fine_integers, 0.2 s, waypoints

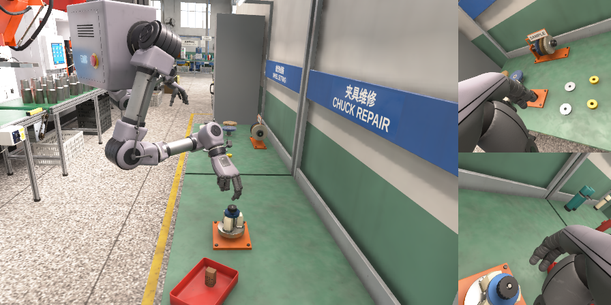R 213 -373 190, 0 0 -100, -15 -99 0, 60, tips 14 10 124, 24 85 125, 5 85 125, -11 40 64, -27 38 58. L 592 425 351, 0 0 -100, -100 0 0, 96, tips 15 12 123, 26 -105 124, 5 -106 125, -16 -106 122, -40 -102 103. Base. Camera -493 -1020 685, 69 64 -34, 69 -72 4
21257,-37301,18963,-31326,2341,5,5997,1446,979,12434,2393,8469,12524,500,8483,12534,-1134,4007,6411,-2708,3764,5802,59211,42514,35057,-22222,22203,6,9600,1502,1198,12309,2592,-10543,12444,500,-10619,12530,-1612,-10634,12168,-3972,-10202,10318,0,0,0

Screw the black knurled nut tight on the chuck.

20370,-36521,20957,-31390,-929,10,6946,1444,445,12430,2450,8914,12518,500,8968,12508,-1148,4013,6528,-2724,3768,5914,59216,42504,35066,-22219,22196,5,9600,1501,1197,12309,2592,-10542,12444,500,-10619,12530,-1612,-10634,12168,-3972,-10202,10318,4,-1,-5
